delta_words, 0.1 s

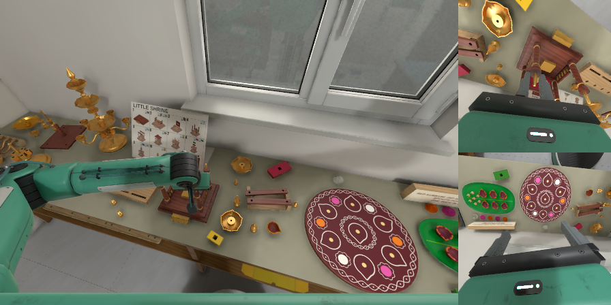R 586 255 259, 0 100 0, -100 0 0, 110. L -119 585 363, -1 95 30, -100 -1 -2, 20. Base. Head 0 47. Camera 773, 0 73 68, 100 0 0

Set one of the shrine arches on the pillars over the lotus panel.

R right 0 L up 10 B500500500 E500500
